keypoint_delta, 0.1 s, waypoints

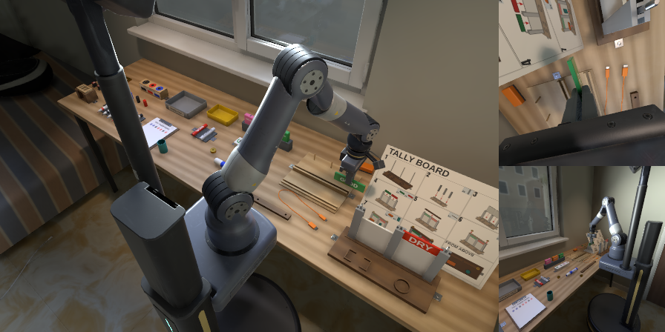R 307 841 764, 0 100 0, -62 0 -78, 5. Base. Camera 1792, -3 71 71, 100 4 0

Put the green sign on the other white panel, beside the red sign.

R555446422497499496503499503 B501500500
